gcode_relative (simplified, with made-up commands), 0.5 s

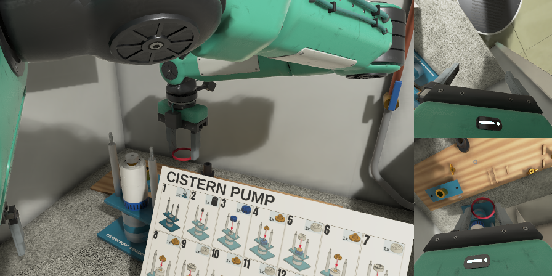R 503 -413 985, 0 0 -100, -81 -59 0, 56. L 347 3 942, 0 0 -100, 0 100 0, 110. Base. Camera -203 -198 1402, 83 -32 -46, -36 -93 0

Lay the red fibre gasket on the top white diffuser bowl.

T1 G91 G1 X-25.3 Y86.0 Z67.2 A0.0 B0.0 C0.0 S53.5
